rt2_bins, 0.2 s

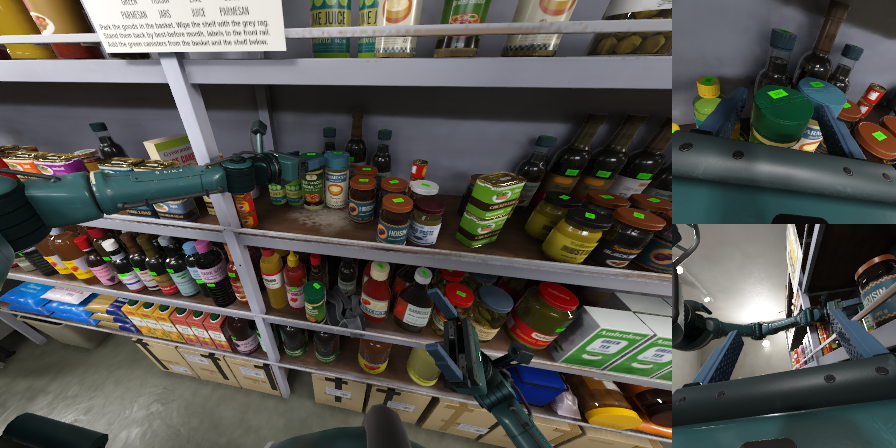R 364 -115 1083, 13 65 75, 98 -18 -1, 100. L 686 192 1240, 90 -43 -10, -43 -90 1, 81. Base. Head 10 35. Camera 116 15 1439, 81 14 -57, 17 -98 0

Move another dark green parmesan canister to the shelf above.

0 128 128 128 128 128 128 23 130 127 127 128 128 127 66 128 128 128 128 128
